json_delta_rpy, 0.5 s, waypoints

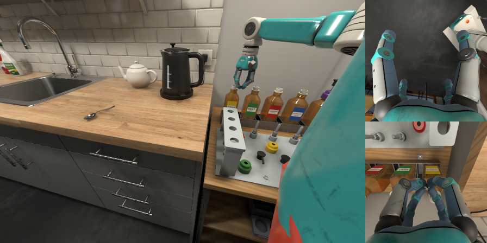R 341 -679 225, 0 0 -100, 96 -27 0, 10, tips 0 -9 122, 11 0 121, 0 14 121, -12 0 121. L 507 315 291, 0 0 -100, 0 -100 0, 126, tips 0 73 123, 73 0 123, 0 -73 123, -73 0 123. Base. Head -47 33. Camera 137 -65 415, 57 -61 -54, -73 -68 0

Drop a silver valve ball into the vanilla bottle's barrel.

{"right": {"position": {"x": 43.9, "y": -34.3, "z": 5.4}, "rotation": {"roll": 0.0, "pitch": 0.2, "yaw": 0.0}, "grip": 0.00, "thumb": {"thumb_x": 0.0, "thumb_y": 4.4, "thumb_z": -2.2}, "index": {"index_x": -4.2, "index_y": 0.0, "index_z": -1.9}, "middle": {"middle_x": 0.0, "middle_y": -5.6, "middle_z": -2.3}, "ring": {"ring_x": 3.9, "ring_y": 0.0, "ring_z": -1.8}}, "left": {"position": {"x": -0.4, "y": -0.1, "z": -0.4}}, "base": {"forward": 0.9, "left": 0.0, "turn_left": 0.0}}
